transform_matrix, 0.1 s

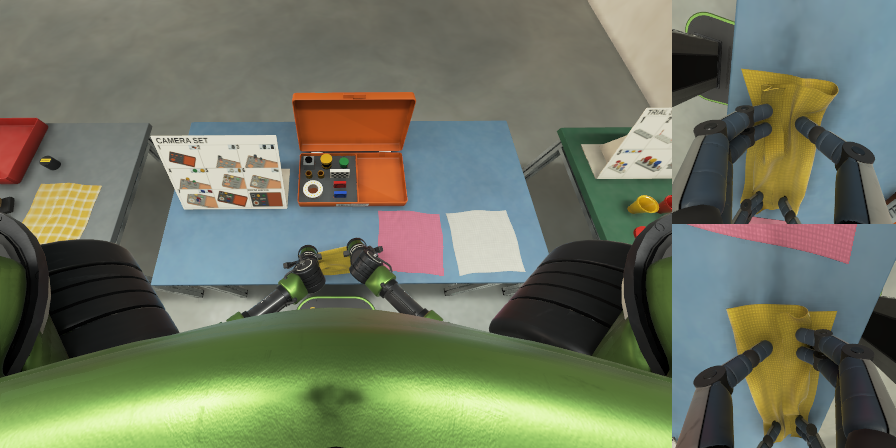R 312 -69 19, 3 1 -100, -98 -20 -3, 25, tips 0 -21 144, 12 21 146, -12 21 146. L 287 88 18, 3 0 -100, 98 20 3, 24, tips 0 21 144, 12 -21 145, -12 -20 146. Base. Head 0 69. Camera 87 0 953, 36 0 -93, 0 -100 0
right matrix: 0.202 -0.979 0.033 0.312 -0.979 -0.201 0.006 -0.069 0.001 -0.034 -0.999 0.019; gripper: 0.025; thumb: 0.000 -0.021 0.144; index: 0.012 0.021 0.146; middle: -0.012 0.021 0.146
left matrix: -0.200 0.979 0.031 0.287 0.980 0.200 0.001 0.088 -0.006 0.031 -1.000 0.018; gripper: 0.024; thumb: 0.000 0.021 0.144; index: 0.012 -0.021 0.145; middle: -0.012 -0.020 0.146
base: 0.000 0.000 0.000
head: 0.000 1.199

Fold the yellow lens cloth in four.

right matrix: 0.202 -0.979 0.041 0.309 -0.979 -0.201 0.006 -0.070 0.002 -0.042 -0.999 0.018; gripper: 0.023; thumb: 0.000 -0.019 0.144; index: 0.012 0.019 0.146; middle: -0.012 0.019 0.146
left matrix: -0.200 0.979 0.038 0.285 0.980 0.201 0.000 0.087 -0.008 0.037 -0.999 0.018; gripper: 0.015; thumb: 0.000 0.016 0.143; index: 0.012 -0.016 0.144; middle: -0.012 -0.015 0.145
head: 0.000 1.197
